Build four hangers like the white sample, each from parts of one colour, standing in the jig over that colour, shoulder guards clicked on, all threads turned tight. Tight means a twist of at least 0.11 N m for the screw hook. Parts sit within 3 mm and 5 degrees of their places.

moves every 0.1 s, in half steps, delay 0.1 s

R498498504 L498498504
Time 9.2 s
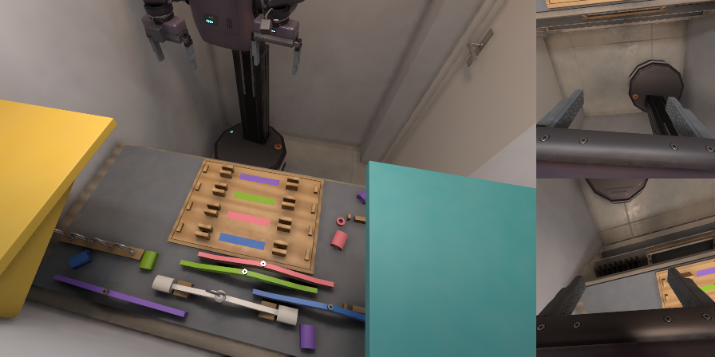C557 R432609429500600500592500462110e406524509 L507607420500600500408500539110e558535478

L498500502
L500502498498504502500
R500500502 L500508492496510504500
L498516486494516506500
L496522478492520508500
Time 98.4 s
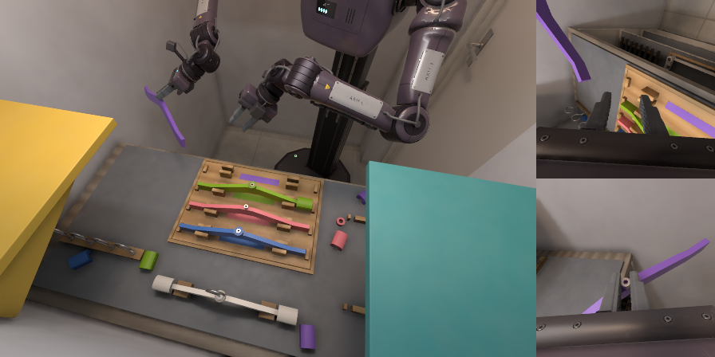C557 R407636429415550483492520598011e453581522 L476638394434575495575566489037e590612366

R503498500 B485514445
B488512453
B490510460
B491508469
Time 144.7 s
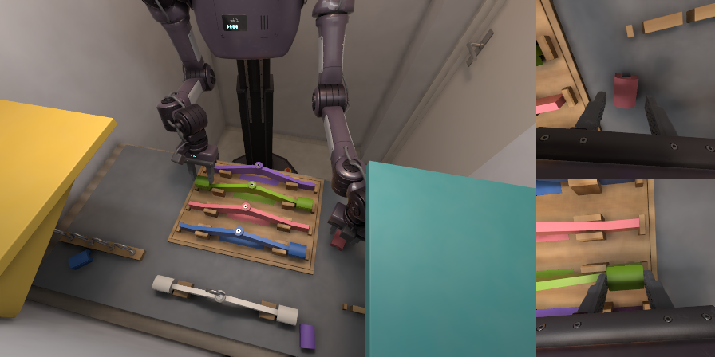C557 R449665356495597477402500521047e438634449 L555671311500600501586500449052e547620400

R500516502 L498534502
R498512502 L500526502
R500508502 L500516502
R500504502
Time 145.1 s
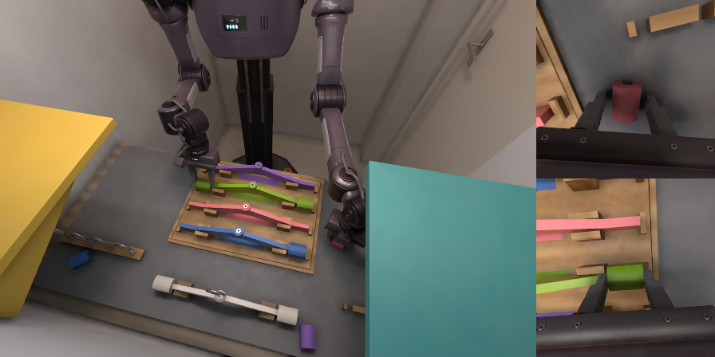C557 R449668356495597477402500521047e435635449 L555678311500600501586500449052e546620400

hold
R500502502500500500500 L500498502
L500498502498500500460
L500498502498500500460
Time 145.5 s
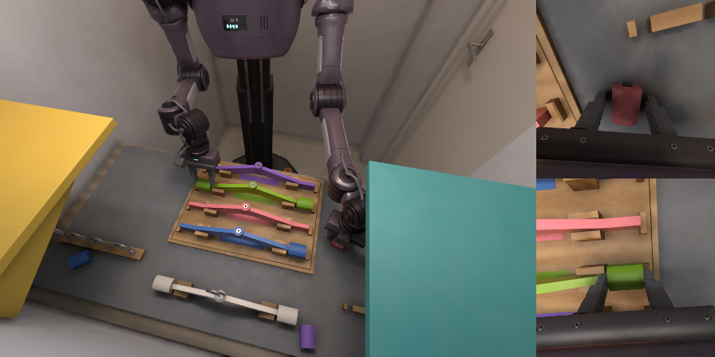C557 R450668356495597476402500521047e434635449 L555679311500600501586500449052e546620400

L500498502500500500460
L500498502500500500460
L500498502500500500464
hold
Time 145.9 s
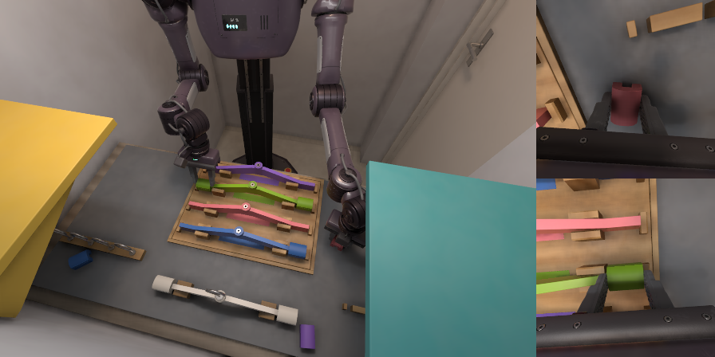C557 R450668356495597476402500521047e434635449 L555679311500600500586500449035e546621401

hold
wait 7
R498504502500500500510 L498482502500502500500
L494466504500506500500
L484464507500520500500
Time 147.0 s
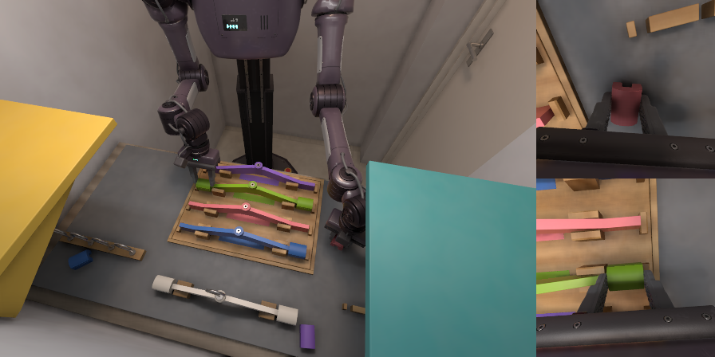C557 R450668356495597476402500521047e434635449 L555676311500600500586500448035e546621401

R500502502 L470466511500538500500
R500492502 L455466514500556500500
R500486502 L445468518502568502500
R498482496 L439470522502576502500
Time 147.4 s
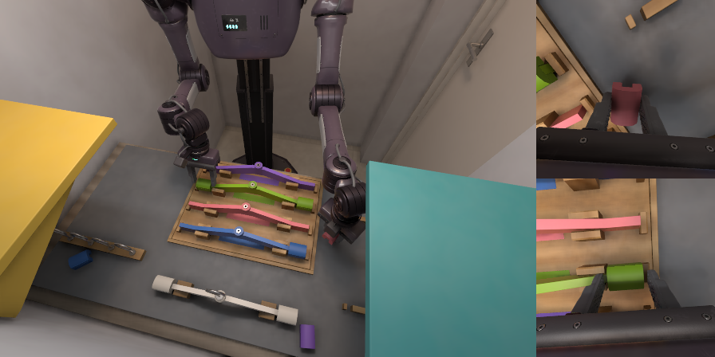C557 R449667356495597476402500521057e435635449 L547669313500600500563500422035e546622403

R498482490500500500465 L437474524500578500500
R498488492 L439480522500574500500
R498494498 L445488520502568500500
L453496518500558502500
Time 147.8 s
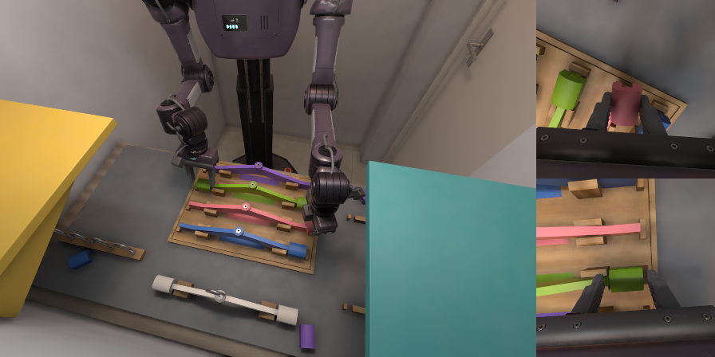C557 R449664354495597477402500521054e439635447 L533664318501600500510500400035e542625407

L465504515500544502500
L480512511500528500500
R500500502 L490516508500514500500
R500504502 L496512504
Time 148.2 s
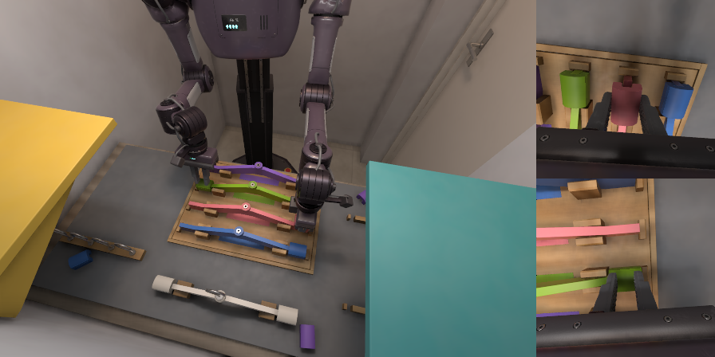C557 R449664354495597477402500521022e439635447 L527666320501600500480500402035e539626409

R500506502
R500510502 L500498502500500500500
R500510502 L502498502
R500506502
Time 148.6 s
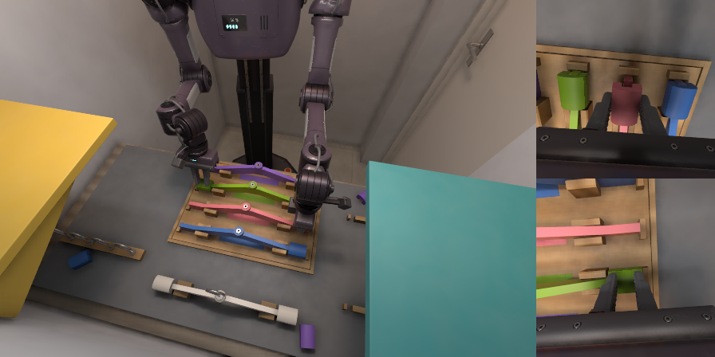C557 R449666354495597476402500521022e437635447 L526667320500600500479501402035e539626409

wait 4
L500498500
hold
hold
hold
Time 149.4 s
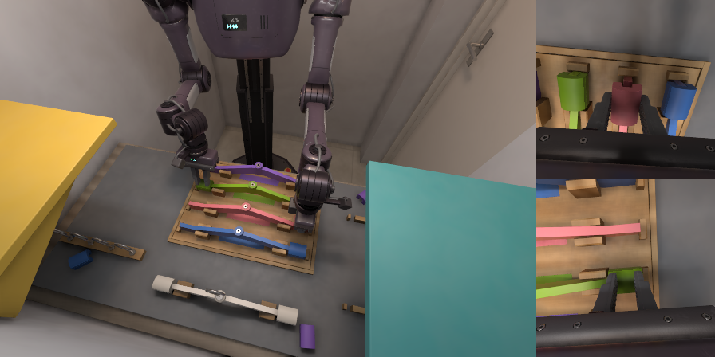C557 R449666354495597476402500521022e437635447 L527667320500600500479500402035e539626409

R500516500 L500502500
R498526500 L500508500
R498532500 L500512500
R498538498 L500514498
